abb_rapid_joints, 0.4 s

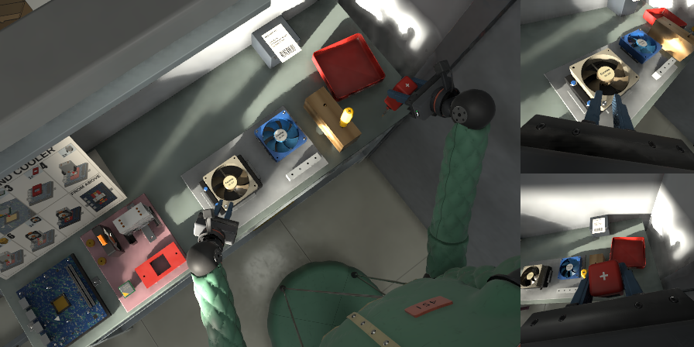R joints -6 -1 26 140 28 -93 155, 552 -372 1112, 72 16 -67, 21 -98 0, 42. L joints -18 15 -7 122 39 -59 145, 546 152 892, 55 -53 -64, -70 -72 0, 20. Torso joints 920. Base. Camera 330 166 2135, 19 -12 -97, -50 -87 0
T_ROB_R: MoveAbsJ [-5.7,-1.1,25.6,140.3,28.5,-92.6,155.1], vmax, fine, tool0;
T_ROB_R: g_MoveTo 41.8;
T_ROB_L: MoveAbsJ [-17.7,15.0,-7.3,122.1,38.6,-58.9,145.1], vmax, fine, tool0;
T_ROB_L: g_MoveTo 19.6;
Set_torso [920.3];
Set_base [0.0,0.0,0.0];

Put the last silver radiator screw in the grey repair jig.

T_ROB_R: MoveAbsJ [-5.6,-1.1,25.6,140.4,28.5,-92.7,155.2], vmax, fine, tool0;
T_ROB_R: g_MoveTo 31.5;
T_ROB_L: MoveAbsJ [-17.9,14.8,-7.4,120.9,38.8,-57.8,144.0], vmax, fine, tool0;
